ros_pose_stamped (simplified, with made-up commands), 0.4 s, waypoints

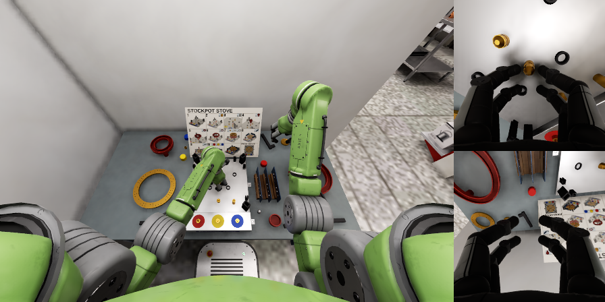R 527 -231 321, 28 -2 -96, 7 100 0, 30, tips 18 -23 146, 18 23 147, -18 23 147, -18 -23 147. L 434 54 58, 0 0 -100, -71 -70 0, 24, tips 18 20 146, 18 -21 147, -18 -20 146, -18 20 146. Base. Head 0 55. Camera 104 -1 825, 57 0 -82, 0 -100 0
right_pose: {position: {x: 0.5275, y: -0.2306, z: 0.3208}, orientation: {x: 0.036, y: 0.990, z: -0.005, w: 0.140}}
right_gripper: {position: 0.0297}
right_thumb: {thumb_x: 0.0184, thumb_y: -0.0231, thumb_z: 0.1464}
right_index: {index_x: 0.0184, index_y: 0.0226, index_z: 0.1468}
right_middle: {middle_x: -0.0184, middle_y: 0.0226, middle_z: 0.1468}
right_ring: {ring_x: -0.0184, ring_y: -0.0229, ring_z: 0.1465}
left_pose: {position: {x: 0.4340, y: 0.0541, z: 0.0577}, orientation: {x: -0.923, y: 0.385, z: -0.001, w: 0.001}}
left_gripper: {position: 0.0243}
left_thumb: {thumb_x: 0.0181, thumb_y: 0.0197, thumb_z: 0.1463}
left_index: {index_x: 0.0184, index_y: -0.0205, index_z: 0.1467}
left_middle: {middle_x: -0.0184, middle_y: -0.0197, middle_z: 0.1463}
left_ring: {ring_x: -0.0184, ring_y: 0.0200, ring_z: 0.1463}
base: {forward: 0.0000, left: 0.0000, turn_left: 0.000}
head: {pan: 0.001, tilt: 0.961}

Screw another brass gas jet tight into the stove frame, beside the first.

right_pose: {position: {x: 0.5281, y: -0.2304, z: 0.3206}, orientation: {x: 0.036, y: 0.990, z: -0.005, w: 0.139}}
right_gripper: {position: 0.0300}
right_thumb: {thumb_x: 0.0184, thumb_y: -0.0231, thumb_z: 0.1470}
right_index: {index_x: 0.0184, index_y: 0.0229, index_z: 0.1469}
right_middle: {middle_x: -0.0184, middle_y: 0.0229, middle_z: 0.1469}
right_ring: {ring_x: -0.0184, ring_y: -0.0230, ring_z: 0.1469}
left_pose: {position: {x: 0.4291, y: 0.0390, z: 0.0570}, orientation: {x: -0.997, y: -0.076, z: 0.001, w: 0.001}}
left_thumb: {thumb_x: 0.0181, thumb_y: 0.0202, thumb_z: 0.1471}
left_index: {index_x: 0.0184, index_y: -0.0204, index_z: 0.1467}
left_middle: {middle_x: -0.0184, middle_y: -0.0198, middle_z: 0.1463}
left_ring: {ring_x: -0.0184, ring_y: 0.0201, ring_z: 0.1463}
